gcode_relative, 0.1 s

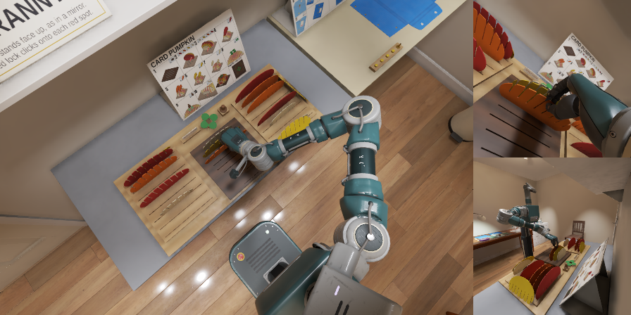R 545 -155 130, 30 -1 -95, 95 8 30, 0, tips 15 40 124, 24 53 125, 7 52 125, -11 43 56, -22 42 51. Base. Camera 271 44 1082, 20 -19 -96, -65 -76 1

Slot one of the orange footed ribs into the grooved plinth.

G91 G1 X0.4 Y-0.3 Z-0.1 A0.0 B0.8 C0.0 S0.0
